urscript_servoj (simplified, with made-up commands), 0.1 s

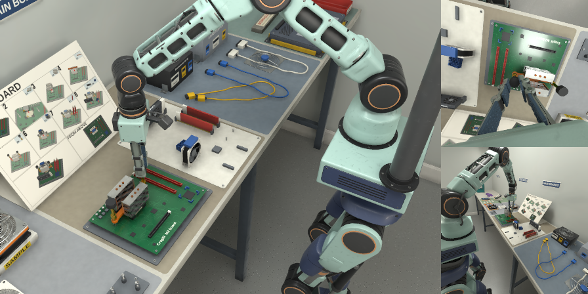R joints -20 48 22 79 -19 57 20, 517 329 123, 0 0 -100, -45 89 0, 24. Torso joints 425. Base. Camera -66 1013 1008, 34 -65 -68, -88 -47 2
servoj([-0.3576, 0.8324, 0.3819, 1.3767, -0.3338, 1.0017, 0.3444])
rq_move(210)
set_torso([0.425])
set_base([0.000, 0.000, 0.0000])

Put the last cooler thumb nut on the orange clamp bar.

servoj([-0.4332, 0.8135, 0.2600, 1.3782, -0.2286, 0.9764, 0.7854])
rq_move(234)
set_base([0.000, 0.000, -0.0002])
